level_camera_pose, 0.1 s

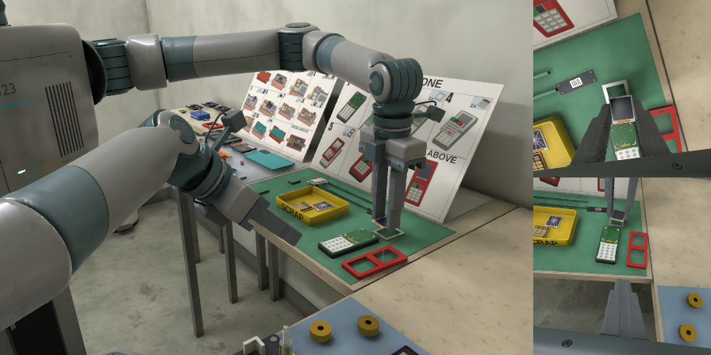R 26 334 575, 62 71 34, 47 0 -88, 0. L 214 380 708, 1 100 0, 39 0 -92, 33. Base. Camera 422, -1 38 93, 100 4 0
R507584394562571534547500412000 L553595427501600500539500408033 B500500500

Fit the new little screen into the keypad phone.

R507583394 L543596424500600500545500411028
